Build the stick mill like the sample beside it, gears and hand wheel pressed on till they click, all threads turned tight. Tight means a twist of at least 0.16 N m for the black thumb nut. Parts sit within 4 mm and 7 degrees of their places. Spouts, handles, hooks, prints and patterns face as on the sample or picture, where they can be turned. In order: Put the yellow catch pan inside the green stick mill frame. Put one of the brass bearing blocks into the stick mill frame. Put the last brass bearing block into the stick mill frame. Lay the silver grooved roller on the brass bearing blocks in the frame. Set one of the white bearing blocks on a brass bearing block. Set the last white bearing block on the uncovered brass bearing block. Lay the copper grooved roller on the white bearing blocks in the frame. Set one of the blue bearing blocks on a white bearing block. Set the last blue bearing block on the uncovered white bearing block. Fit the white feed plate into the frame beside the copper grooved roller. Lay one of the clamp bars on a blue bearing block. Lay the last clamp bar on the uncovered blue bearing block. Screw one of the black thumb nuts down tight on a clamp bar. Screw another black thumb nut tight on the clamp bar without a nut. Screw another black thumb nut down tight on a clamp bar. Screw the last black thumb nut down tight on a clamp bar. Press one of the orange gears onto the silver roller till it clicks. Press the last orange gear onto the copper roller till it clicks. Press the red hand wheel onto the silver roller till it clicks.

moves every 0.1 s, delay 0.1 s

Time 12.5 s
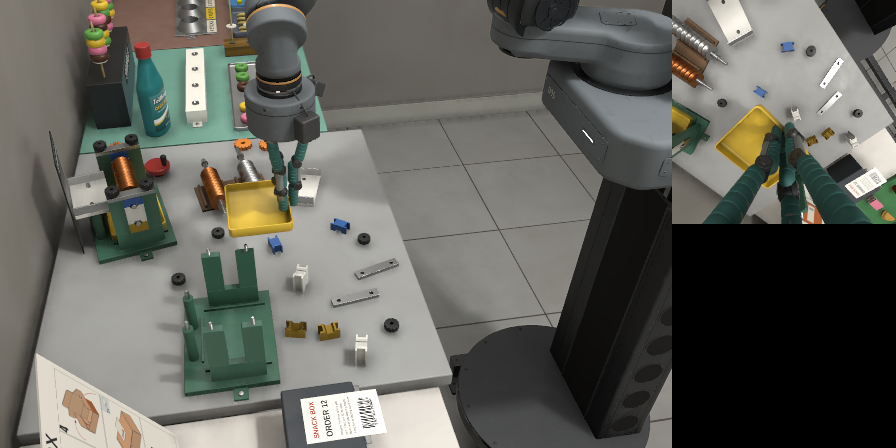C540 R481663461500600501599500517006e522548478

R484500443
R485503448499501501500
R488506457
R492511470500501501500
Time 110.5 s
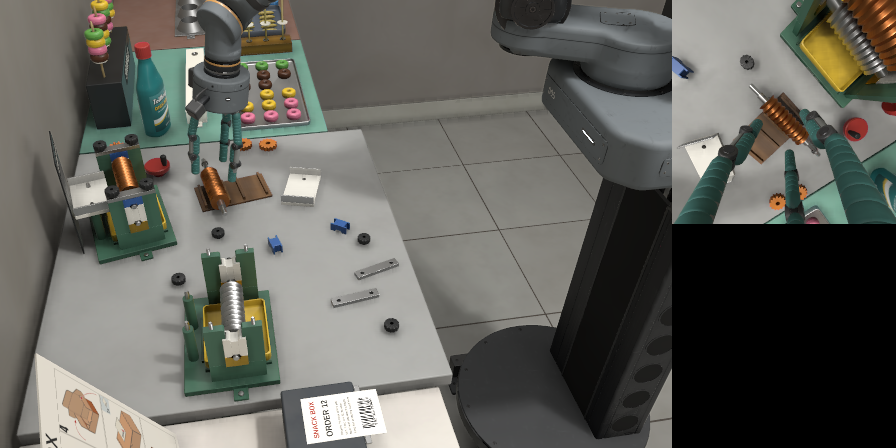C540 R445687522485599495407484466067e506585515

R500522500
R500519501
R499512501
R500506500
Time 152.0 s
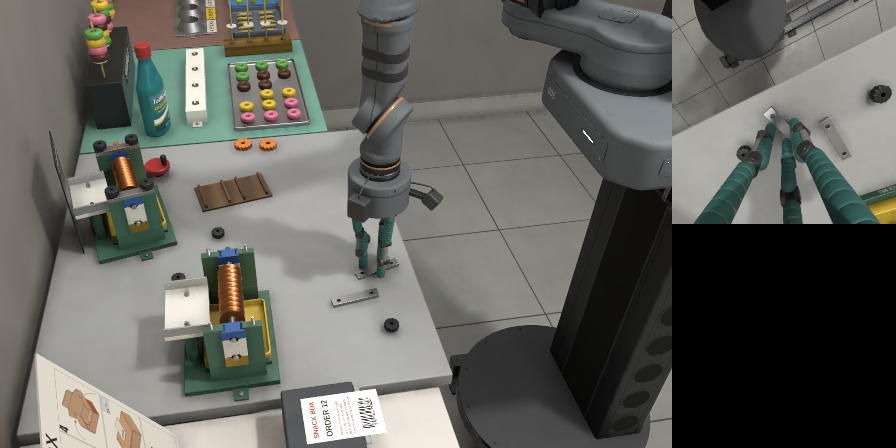C540 R520702468500600500544500410025e527569473

R500490500
R496481499501501500500
R490473497503502500500
R479466493507503501500e507473494
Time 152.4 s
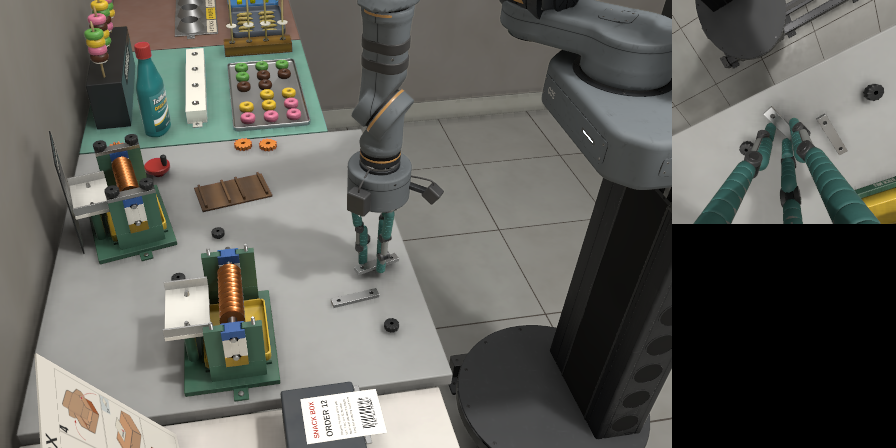C540 R519699468500600500543500410025e527565473

R468462489511504502500
R459461486510506502500
R451464484506507502500
R449468482503508502500
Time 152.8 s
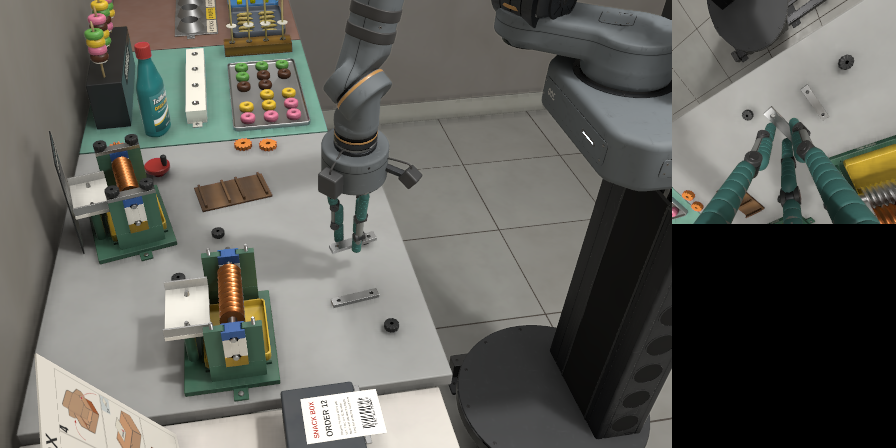C540 R509683464499599511539510408025e528555470

R449468482501508502500
R449471482500507502500
R448477482499507502500
R447487481494507501500
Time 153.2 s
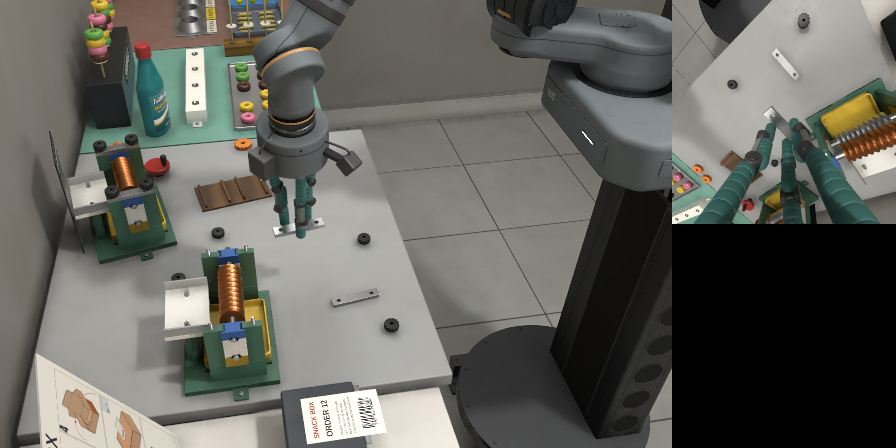C540 R487669457499599515527514405025e523554467

R451497481489506500500
R461504485489505501500
R472507490493503501500
R485508494497502501500
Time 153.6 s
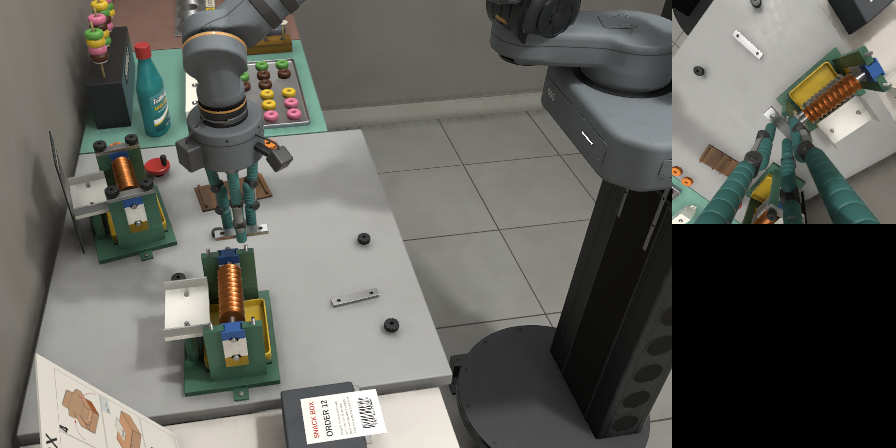C540 R464665449501600503517503401025e513565467

R494507497
hold
hold
hold
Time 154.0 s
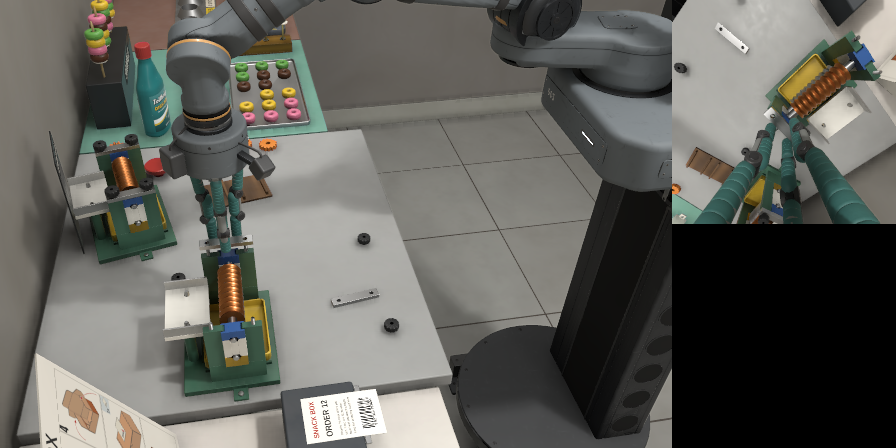C540 R459668447500600501515501401025e510570466

hold
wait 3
R500501500
R500502500
R500504500
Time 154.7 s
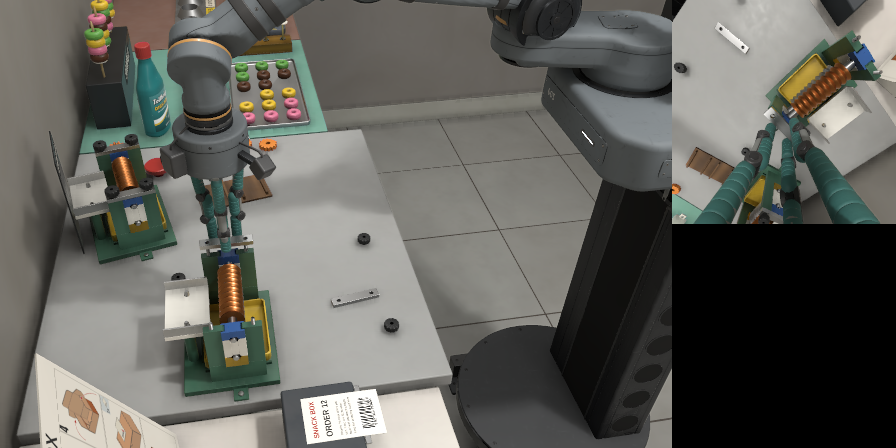C540 R460668448500600501515501401025e510570467

R500506500
R500507500
R500507500
R500506500
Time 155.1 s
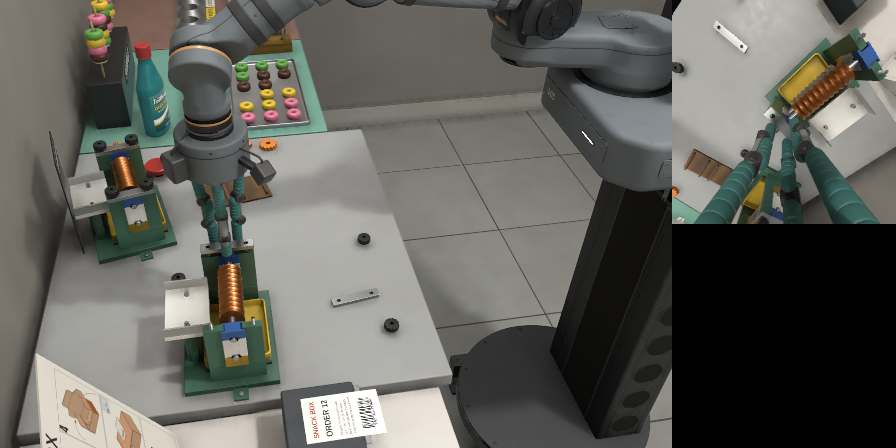C540 R460670448500600501515501401025e510571466

R500504500
R500502500
hold
hold
R500501500500500500510
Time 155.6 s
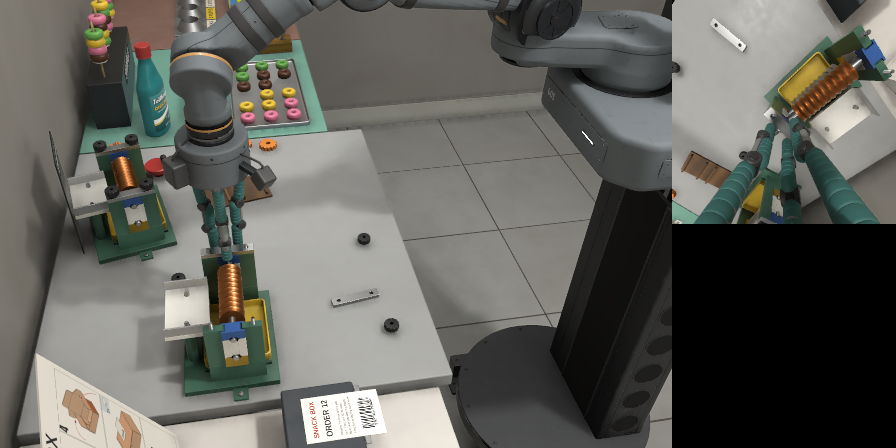C540 R459672448500600500515500401025e509573466

R500501500500500500507
hold
hold
hold
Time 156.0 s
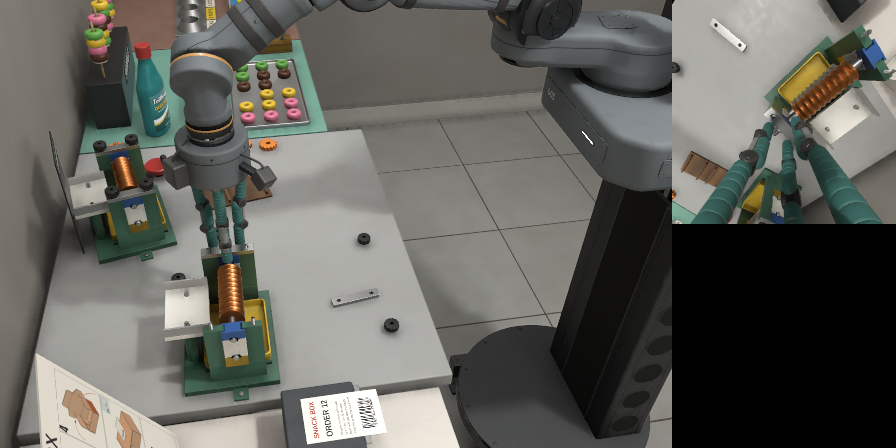C540 R459672448500600500515500401032e509573466

hold
R501495500
R503490500
R511486501500499500500
R523485502500498500512
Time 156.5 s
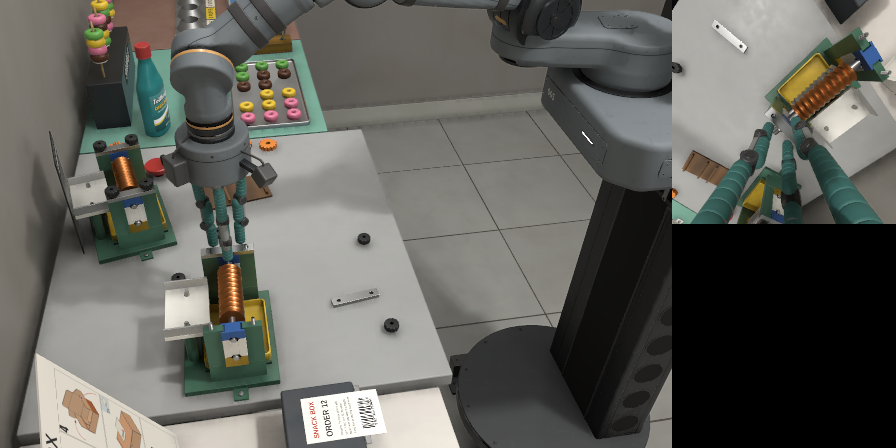C540 R460670448500600500515500401032e510571467

R537490503500497500500
R547499503500496499500
R552512503500496499500
R553524504500496499500e519490504
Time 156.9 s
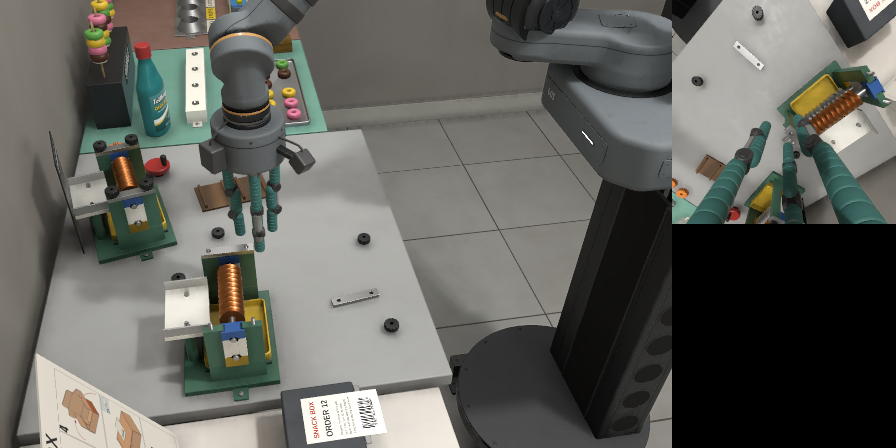C540 R475666448499600500520500402045e518558469

R552533505500496499500
R549537505500496499500
R544535503500496499500
R537530502500496499500
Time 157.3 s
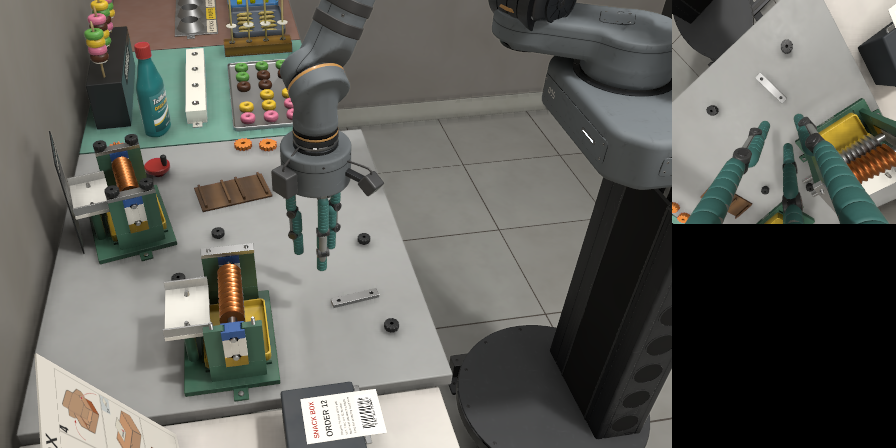C540 R497680450499600500525500403044e525556468

R526521502500497499500
R515512502
R508506501
hold
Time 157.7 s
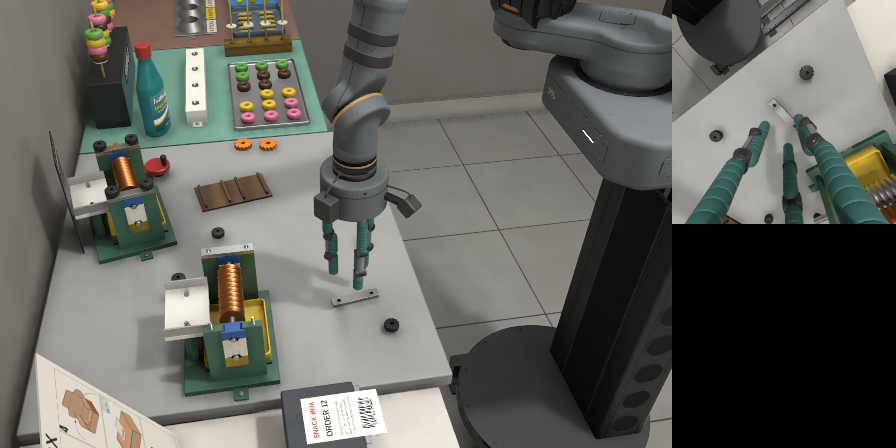C540 R509689450499600500530501404044e527560464

hold
hold
hold
R499504499
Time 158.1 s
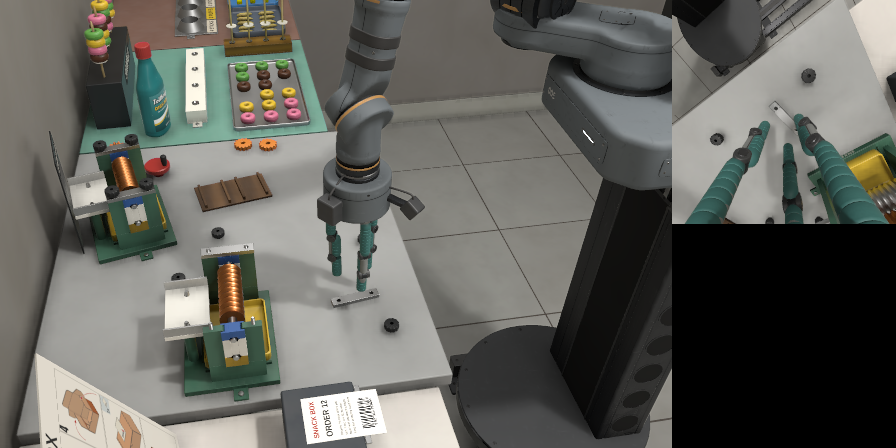C540 R510690450500600500529500404044e527561464

R499509499
R500515500499499500500
R500520500
R500521501
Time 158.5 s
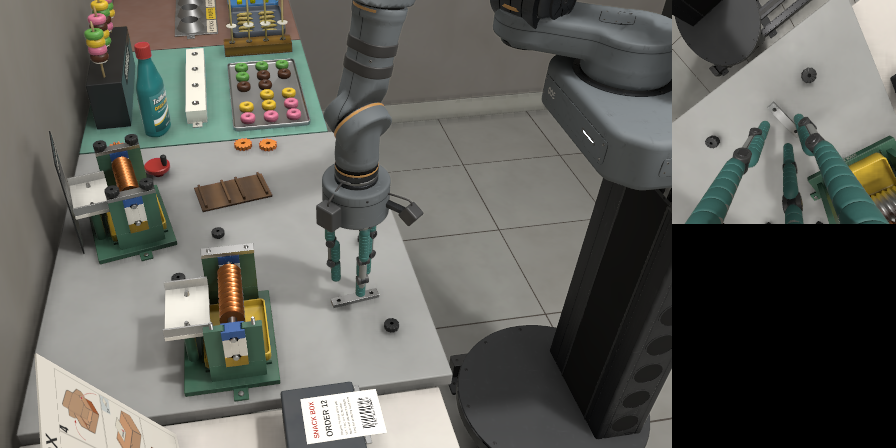C540 R510694450500600500530500405044e525564463

R499518500
R500511500500500500500
R500505500
R500502500
